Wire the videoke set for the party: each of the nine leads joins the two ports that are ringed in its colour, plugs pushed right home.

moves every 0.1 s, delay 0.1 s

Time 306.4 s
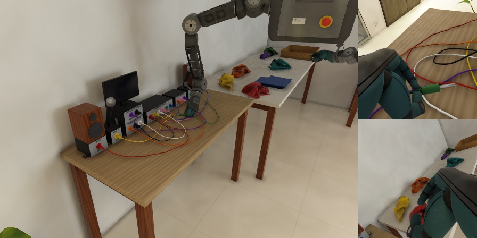C527 R700588623419544538535484593008t518530606i518564608m507543575r490540566e755562495 L506664581453588506498492600000t517464606i519447608m507456567r490458560e517534599

L488498548502529501500
L489498544502528502500t501496499
L490500538502525502500m500500499r500500499
L489505532502518501500t501495498i501505497m500500498r500499498
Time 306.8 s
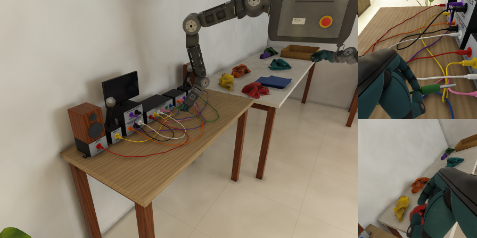C527 R700588623419544538535484593008t518530606i518564608m507543575r490540566e755562495 L502663601458587527538490592000t517464606i519447608m507456567r490458559e518534600

L486510527501512500500i501504498
L485515521t500497498i500503498
L485518515500502500500m500500501r500500501
L486518511i500504498r500501501
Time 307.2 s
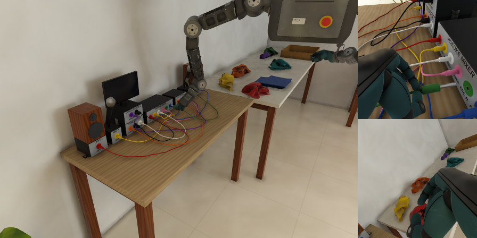C527 R700588623419544538535484593008t518530606i518564608m507543575r490540566e755562495 L495669610461587532548490587000t517464606i519447608m507456565r490457558e520540599

L488515508t501496498
L493508504t501496499
L498503501i501503498
hold
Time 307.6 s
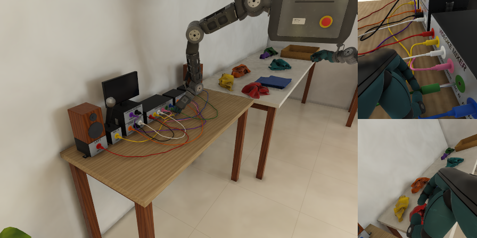C527 R700588623419544538535484593008t518530606i518564608m507543575r490540566e755562495 L492673613461587532548489587000t517464606i519447608m507456566r490458559e522544598

L500500500
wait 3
L500500501
hold
hold
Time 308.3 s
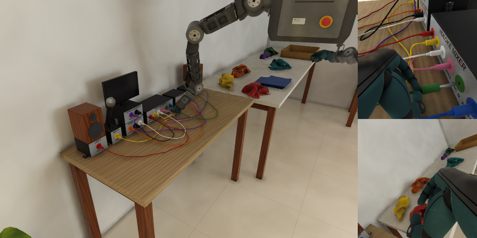C527 R700588623419544538535484593008t518530606i518564608m507543575r490540566e755562495 L492673613461587532548489587000t517464606i519447608m507456566r490458559e522544598

hold
L496500502499500498500
L491500505498500497500
L489499507
L492500506
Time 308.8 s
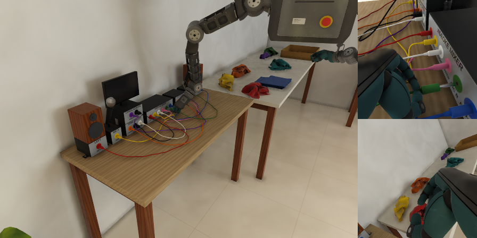C527 R700588623419544538535484593008t518530606i518564608m507543575r490540566e755562495 L490673614464588530548490587000t517464606i519447608m507456566r490458559e522544599

L496500503
L498500501
hold
hold
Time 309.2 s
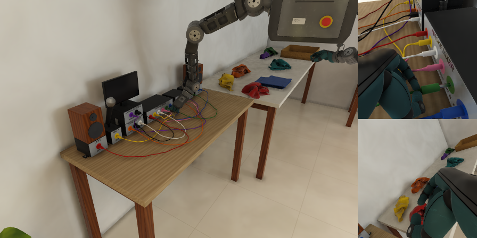C527 R700588623419544538535484593008t518530606i518564608m507543575r490540566e755562495 L488673615464588530548490587000t517464606i519447608m507456566r490458559e522544599

L496499503i500504498r500500501
L492499506
L486497510t501496498i501505498r500500499
L480494514500500500500t501495498i501506497m500500499r500499498
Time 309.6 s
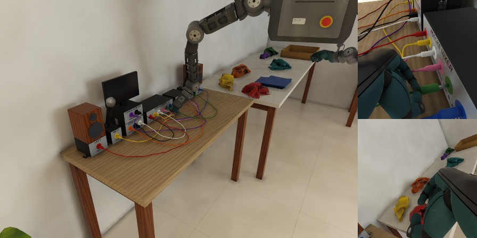C527 R700588622419544538535484593008t518530606i518564608m507543575r490540566e755562495 L487674616464588530548490587000t517463606i519447608m507456566r490458559e522544599

L478492516t501494497m500499498
L474489520t502493497i501507496r500499498
L470487523m500499498
L473487520t503492496i502509496
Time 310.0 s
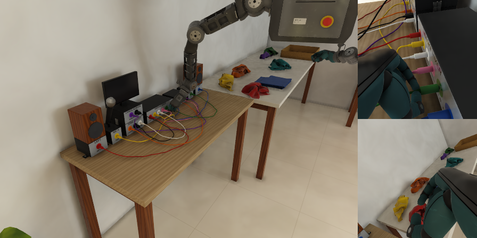C527 R701588622419545538535484593008t518530606i518564608m507543575r490540566e755562495 L483673618465589529547490588000t516463606i519446608m507455564r490457557e522544600

L472487520
L473487519
L477489516
L484492512
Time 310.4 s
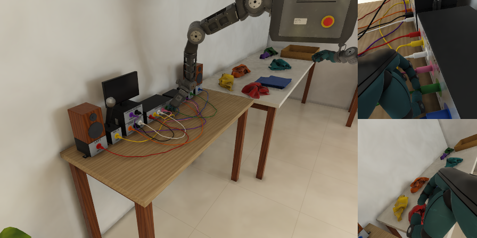C527 R702588621419545538534485593008t518530606i518564608m507543575r490540566e755562495 L484673618466589529547489588000t517463606i521446607m507455563r490457556e522544600

L491495508
L496498504
L497499503
hold
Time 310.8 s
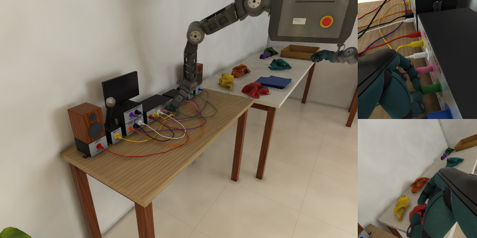C527 R700588622419544538535484593008t518530606i518564608m507543575r490540566e755562495 L484673618464588530547490588000t518464607i522447608m507455563r490457556e522545599

hold
L498499503
Lt500497499i498503497m500501502r500501502
L499499502t499508500i496490500m499501506r500502506
L500498501t499515501i496480500m499501509r500502507
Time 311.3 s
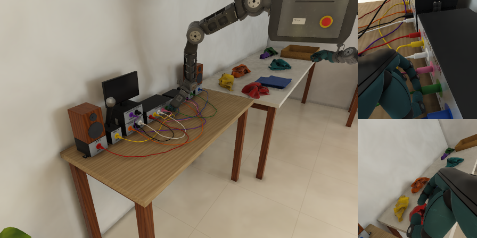C527 R700588623419544538535484593008t518530606i518564608m507543575r490540566e755562495 L484673618464588530548490587000t517465606i520446607m507456565r490458559e522545599

L504490498t499516501i497478500m500501508r500502507
L508481495t500512500i497484499m500500505r500501505
L514469490t500505499i498490499m500500503
L522462485i499499500
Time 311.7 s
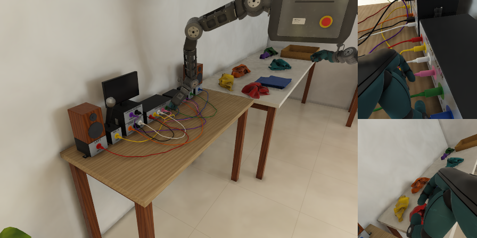C527 R700588623419544538535484593008t518530606i518564608m507543575r490540566e755562495 L487665616464588530548490587026t517481607i516423607m506456574r490460566e519536601

L528459480
L532459477
L534459476i500502500
L534460477
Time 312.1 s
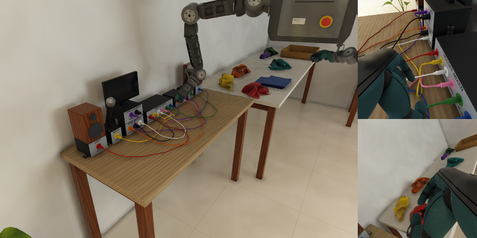C527 R700588623419544538535484593008t518530606i518564608m507543575r490540566e755562495 L500647607464588530548490587026t517481607i516425607m506456575r490460566e517517608

L531462477
L528466479
L522474484
L515483489
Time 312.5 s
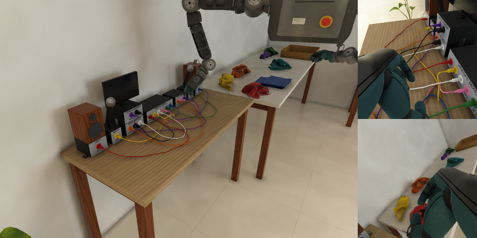C527 R700588623419544538535484593008t518530606i518564608m507543575r490540566e755562495 L512633599464588530547490587025t517481606i516426607m506456575r490460566e518505612

L507491495
hold
L500500500
hold
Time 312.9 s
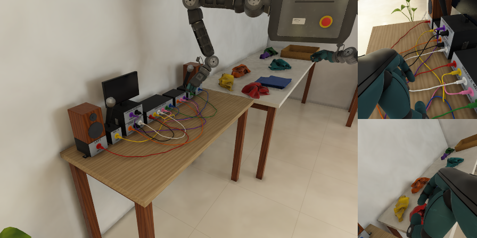C527 R700588623419544538535484593008t518530606i518564608m507543575r490540566e755562495 L514631597464588530547490587025t517481606i516426607m506456575r490460566e519504613

hold
hold
hold
hold
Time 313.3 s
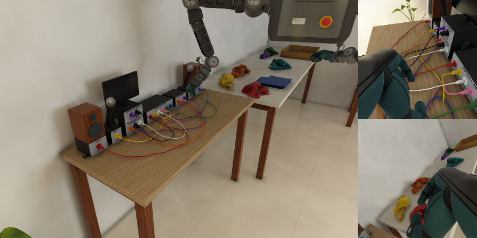C527 R700588623419544538535484593008t518530606i518564608m507543575r490540566e755562495 L514631597464588530547490587025t517481606i516426607m506456575r490460566e519504613

hold
hold
hold
hold
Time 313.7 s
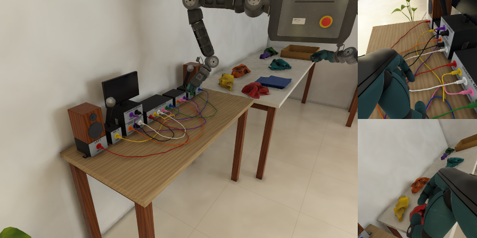C527 R700588623419544538535484593008t518530606i518564608m507543575r490540566e755562495 L514631597464588530547490587025t517481606i516426607m506456575r490460566e519504613

done
